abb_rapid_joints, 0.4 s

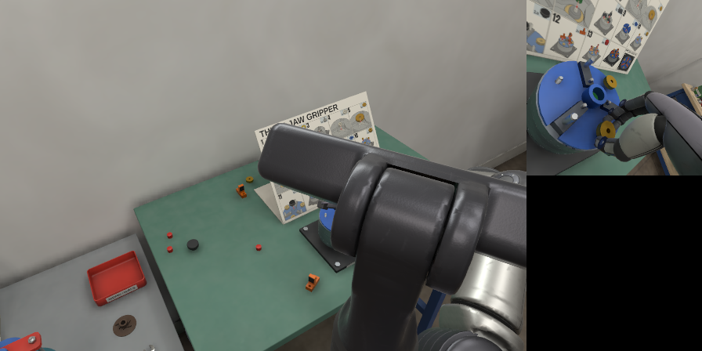R joints 123 49 35 104 -117 -60 104, 541 -266 965, 0 1 -100, 76 -65 -1, 18, tips 13 24 104, 20 54 106, 5 54 105, -9 36 47. Torso joints 831. Base. Camera -77 108 1721, 75 -16 -64, -25 -97 -5
MoveAbsJ [122.5,48.5,35.4,104.2,-117.0,-59.8,104.3], vmax, fine, tool0;
g_MoveTo 18.1;
Set_thumb [13.5,23.6,104.5];
Set_index [20.4,54.2,105.9];
Set_middle [5.1,54.4,105.0];
Set_ring [-9.1,35.9,46.8];
Set_torso [831.3];
Set_base [0.0,0.0,0.0];

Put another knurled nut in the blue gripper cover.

MoveAbsJ [110.3,31.5,43.8,78.5,-88.9,-88.9,140.2], vmax, fine, tool0;
g_MoveTo 3.5;
Set_thumb [14.1,38.4,100.1];
Set_index [18.6,44.6,103.2];
Set_middle [4.7,43.7,100.8];
Set_ring [-9.1,36.0,46.8];
